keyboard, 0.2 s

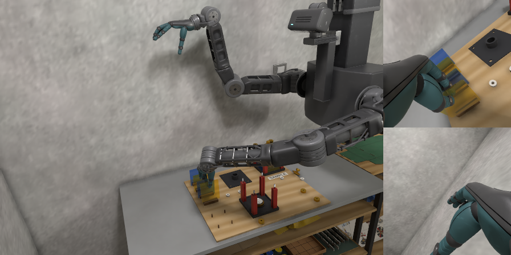R -112 121 1190, -58 81 -13, -78 -59 -19, 96, tips 15 -12 123, 21 106 124, 4 106 125, -13 107 122. L 5 717 1011, -1 100 0, 23 0 -97, 0, tips 15 -38 124, 24 -51 125, 6 -51 125, -10 -41 58. Base. Camera 830, -4 39 92, 99 10 0

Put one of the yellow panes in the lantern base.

L> r35 ring 0 -1 -2
